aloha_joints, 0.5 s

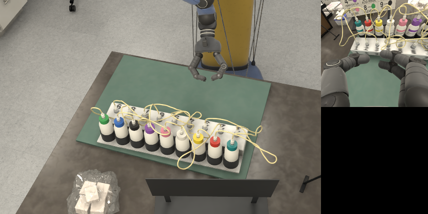R joints 106 30 -118 118 -56 -49 -90, 861 -82 199, 80 4 -60, -8 -98 -17, 22, tips 0 -23 159, 15 22 160, -15 21 160. Torso joints 786. Base. Camera 2120 -38 1548, -63 -13 -77, -10 99 -8
[1.857, 0.523, -2.067, 2.056, -0.984, -0.854, -1.568, 0.14, 0.000, -0.023, 0.159, 0.015, 0.022, 0.160, -0.015, 0.021, 0.160, 0.786, 0.000, 0.000, 0.000]

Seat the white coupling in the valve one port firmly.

[1.607, 0.290, -1.998, 1.825, -1.220, -1.377, -1.359, 0.15, 0.000, -0.024, 0.159, 0.015, 0.022, 0.160, -0.015, 0.021, 0.160, 0.785, 0.000, 0.000, -0.001]
